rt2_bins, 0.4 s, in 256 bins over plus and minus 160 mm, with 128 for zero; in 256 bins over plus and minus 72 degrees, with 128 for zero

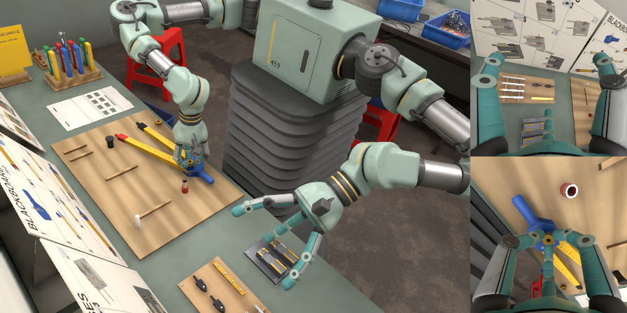R 379 -67 855, -1 0 -100, 58 -82 0, 16, tips 0 -16 146, 14 8 146, -14 8 146. L 517 341 1039, 78 -25 -57, 32 -63 71, 142, tips 0 82 147, 71 -41 147, -71 -41 147. Base. Camera 855 556 1586, -54 -51 -67, -74 66 10

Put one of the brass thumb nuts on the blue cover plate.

0 128 128 128 128 128 128 214 128 117 131 139 134 132 118 134 133 128 128 128 128 128 128 0 128 128 128 128 128 128 128 128 128 128 128 128
